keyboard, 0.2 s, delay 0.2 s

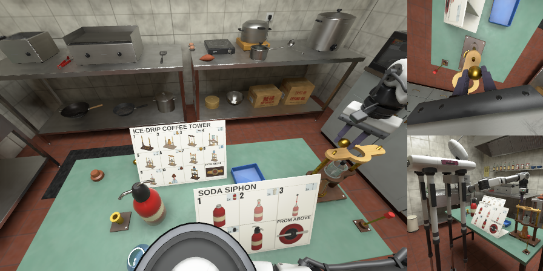R 457 371 332, 1 100 0, -61 0 79, 28. Base. Head -7 46. Camera 1475, 0 72 70, 100 0 0

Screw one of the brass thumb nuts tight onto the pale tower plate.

> a13 f5 s9 x27
